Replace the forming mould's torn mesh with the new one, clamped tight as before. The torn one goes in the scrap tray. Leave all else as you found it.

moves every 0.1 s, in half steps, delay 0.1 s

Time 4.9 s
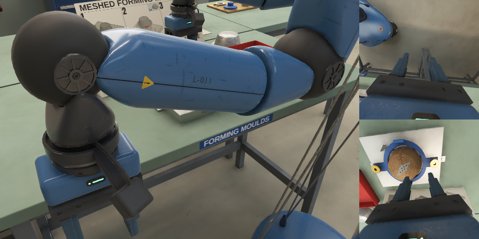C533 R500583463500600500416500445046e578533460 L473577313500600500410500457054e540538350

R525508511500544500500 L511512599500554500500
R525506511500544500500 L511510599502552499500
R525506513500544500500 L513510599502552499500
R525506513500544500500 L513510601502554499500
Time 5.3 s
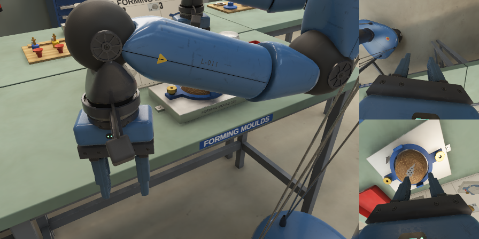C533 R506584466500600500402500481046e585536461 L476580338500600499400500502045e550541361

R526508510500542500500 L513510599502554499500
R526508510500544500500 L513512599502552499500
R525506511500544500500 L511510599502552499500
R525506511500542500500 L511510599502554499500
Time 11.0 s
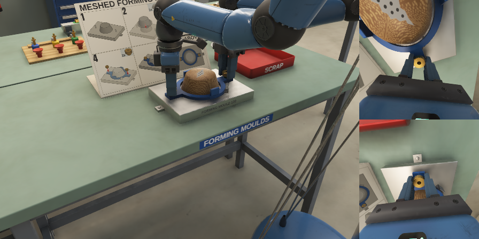C533 R534603478500600500575500434028e612543460 L490602452500600500522500403029e542536393

R499498498500384500500 L500498500500384500500
R499498498500384500500 L500498500500384500500
R499498498500384500500 L500498500500384500500
R499498498502384499500 L500498500500384500500
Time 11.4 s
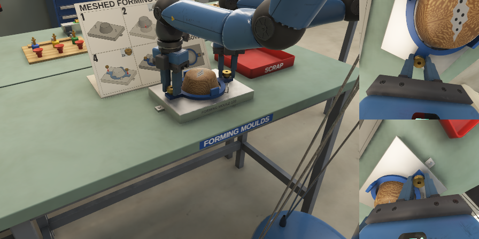C533 R533602478500600500599500517028e612543460 L490602452500600500590500457029e542536392

R499498498502392499500 L500498500500392500500
R499498498500434500500 L500498500500434500500
R499498498500478500500 L500498500500478500500
hold
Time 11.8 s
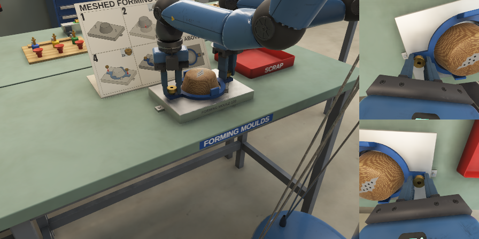C533 R533602478500600500571500571028e612543460 L490602452500600500599500517029e542536392

hold
R500498500500502500510 L500498500500502500510
R500498500500506500500 L500498500500506500500
R500498500500512500500 L500498500500512500500
R500498500500524500500 L500498500500524500500
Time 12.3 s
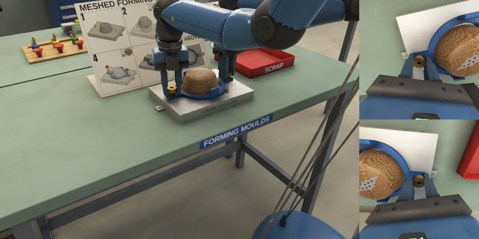C533 R533602478500600500572500570038e612543460 L490602452500600500599500515031e542535393

R502500499500560500500 L502500499500560500500
R502500499500594500500 L502500499500594500500
R502500499500610500500 L500500500500610500500
R500500500500612500500 L499500498500612500500
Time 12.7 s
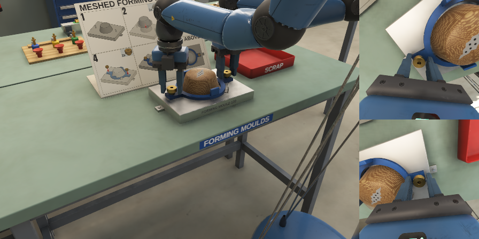C533 R533602478500600500597500523038e612543460 L490602452500600500593500462039e542535393

R500500500500612500500 L499500498500612500500
R500500500500612500500 L500500500500610500500
R500500500498612501500 L500500500500612500500
R500500500498612501500 L502500499500612500500
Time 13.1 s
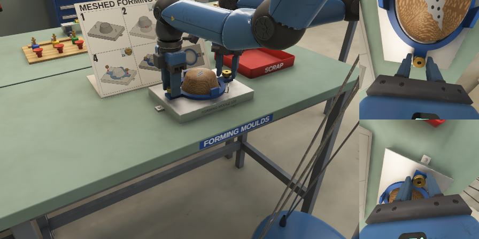C533 R533602478500600501586500450038e612543460 L490602452500600500541500409039e542536393

R502498499500612500500 L502500499500612500500
R502498499500610500500 L500498500500612500500
R500500500500612500500 L500498500500612500500
R500500500500612500500 L500500500500612500500
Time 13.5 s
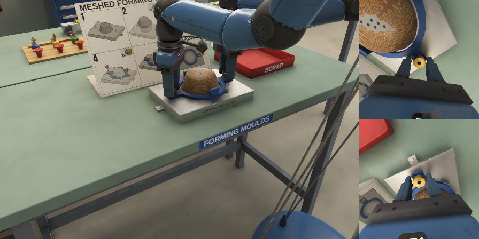C533 R534602478500600500507500400038e612543460 L490602452500600500448500415039e542536392

R500500500500610500500 L500500500500612500500
R500500500500612500500 L500498500500612500500
R500498500500612500500 L500498500500610500500
R500498500500612500500 L500500500500610500500
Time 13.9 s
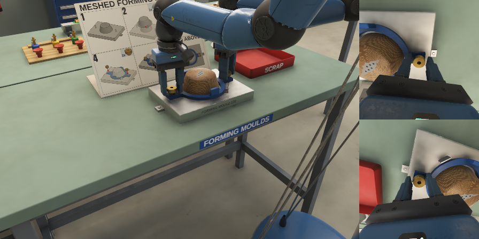C533 R533602478500600500437500423038e612543460 L490602452500600500403500474039e542536392

R500500500500612500500 L500500500500612500500
R500500500500612500500 L500500500500612500500
R500500500501612502500 L502500499500612500500
R500500500501612502500 L502500499500612500500
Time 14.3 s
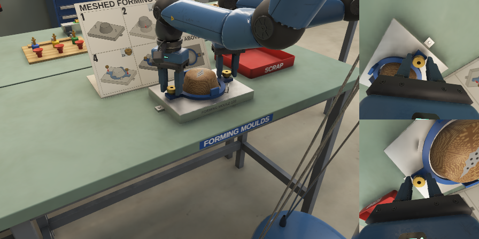C533 R533602478501600500400501498038e611542460 L490602452500600500417500556039e542535393

R502498499500612500500 L500498500501612502500
R500498500500604500500 L500498500501604502500
R500500500500564500500 L500500500500564500500
L500500500500522500500
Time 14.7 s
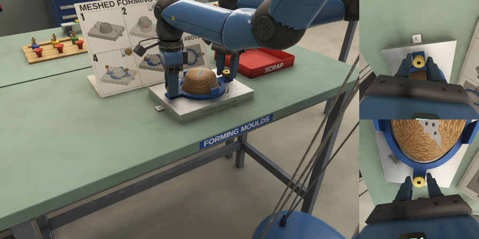C533 R533602478500600500432500573038e611542460 L490602452500600500487500599039e542536392

hold
R499498498500500500500
hold
R500500500
